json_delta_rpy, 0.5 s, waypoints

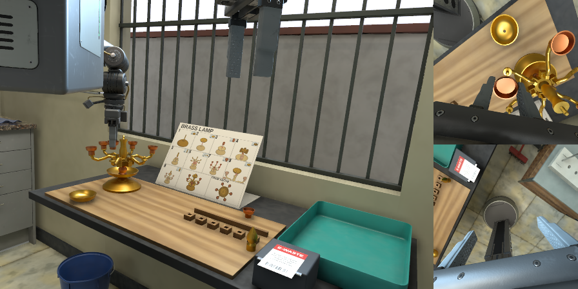R 350 -164 466, 0 0 -100, 0 -100 0, 110. L 126 563 217, 1 1 -100, 3 100 1, 39. Camera 215 -570 437, 24 95 -18, 97 -23 8

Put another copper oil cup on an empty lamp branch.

{"right": {"position": {"x": 0.6, "y": 0.3, "z": 0.0}, "rotation": {"roll": 0.0, "pitch": 0.0, "yaw": -0.1}}, "left": {"position": {"x": -1.9, "y": 1.6, "z": -8.0}, "rotation": {"roll": 0.0, "pitch": 0.1, "yaw": -0.1}, "grip": 0.00}}
